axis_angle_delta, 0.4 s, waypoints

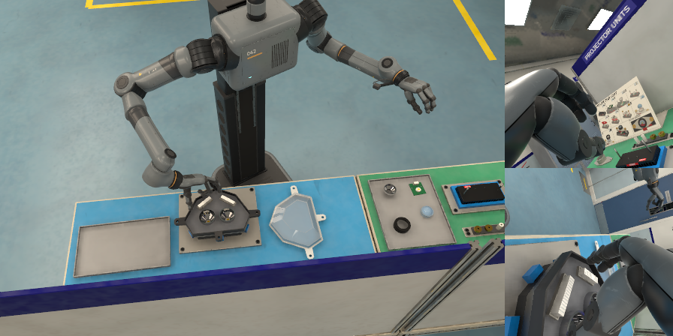R 356 -404 978, 46 12 -88, -12 99 7, 96, tips 17 -13 122, 29 106 123, 6 107 124, -13 41 66. L 508 449 1109, 78 7 -62, -62 -5 -79, 31, tips 17 -23 123, 26 -71 125, 6 -70 124, -13 -40 67. Base. Camera 1148 -624 2322, -50 27 -82, 50 87 -2

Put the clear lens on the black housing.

right position: 0.8 0.8 0.0; thumb: 0.0 0.1 0.0; index: 0.0 -0.1 0.0; middle: 0.0 -0.1 0.0; ring: 0.0 0.0 0.0
left position: -0.1 -1.4 -0.4; rotation: -0.64 0.66 0.39 1.9; gripper: 4.8; thumb: 0.0 1.1 0.0; index: 0.1 -1.1 0.0; middle: 0.0 -1.1 0.0; ring: 0.0 0.0 0.0
base: 0.0 0.0 0.0
